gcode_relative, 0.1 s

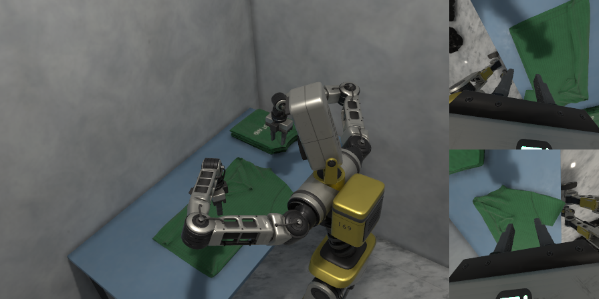R 422 -258 305, 10 -1 -99, -99 1 -10, 42. L 385 206 306, 5 0 -100, 83 -55 4, 43. Base. Camera -415 914 1404, 56 -56 -61, -76 -63 -13

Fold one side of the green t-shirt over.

T1 G91 G1 X-8.8 Y3.8 Z-14.2
T2 G91 G1 X-0.4 Y4.9 Z-13.6 A-0.1 B0.0 C2.1 S42.6
